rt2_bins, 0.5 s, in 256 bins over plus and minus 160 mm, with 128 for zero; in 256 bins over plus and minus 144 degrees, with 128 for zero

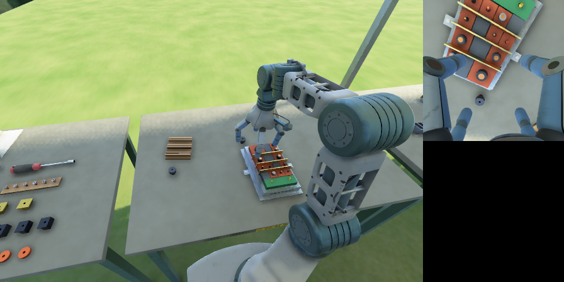R 490 -125 129, 0 0 -100, 32 95 0, 120, tips 0 -69 158, 69 0 158, 0 70 158, -70 0 158. Base. Camera 20 147 651, 69 -14 -72, -20 -98 0

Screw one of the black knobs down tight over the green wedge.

0 208 134 88 128 128 112 129 128 142 128 114 128 128 128 115 128 141 128 128 128 128 128
